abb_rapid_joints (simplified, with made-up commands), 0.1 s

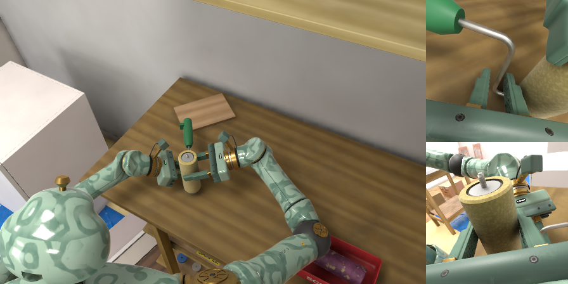R joints 63 54 -46 88 -60 81 -104, 554 -188 899, -1 98 -18, 100 1 1, 52. L joints 80 -2 -70 60 -101 48 -53, 610 -199 808, 12 -86 -50, -99 -14 1, 21. Torso joints 173. Base. Camera -103 -260 1778, 65 -1 -76, -8 -99 -6
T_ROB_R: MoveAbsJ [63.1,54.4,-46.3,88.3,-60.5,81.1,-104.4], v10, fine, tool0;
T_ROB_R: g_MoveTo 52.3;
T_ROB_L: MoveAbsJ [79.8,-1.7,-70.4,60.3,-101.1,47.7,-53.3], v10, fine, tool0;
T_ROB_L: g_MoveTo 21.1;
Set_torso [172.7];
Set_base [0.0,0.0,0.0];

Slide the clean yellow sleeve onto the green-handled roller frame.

T_ROB_R: MoveAbsJ [62.9,54.1,-46.6,88.0,-60.7,81.0,-104.8], v40, fine, tool0;
T_ROB_R: g_MoveTo 42.4;
T_ROB_L: MoveAbsJ [80.0,-0.4,-70.7,62.1,-101.8,47.5,-52.2], v80, fine, tool0;
